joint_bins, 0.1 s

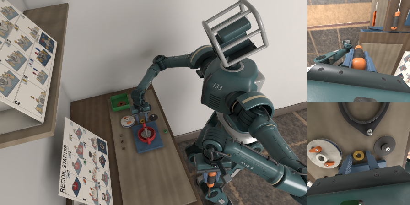R joints 65 47 -79 100 -108 85 -39, 455 -220 24, 0 0 -100, -100 -1 0, 42. L joints 111 89 -83 124 106 -115 116, 296 390 283, -1 4 -100, 98 -20 -2, 29. Torso joints 402. Base. Camera 523 754 1030, -12 -74 -67, -97 24 -10

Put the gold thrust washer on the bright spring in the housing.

128 128 128 128 127 128 129 61 128 128 128 128 128 128 128 1 128 128 128 128
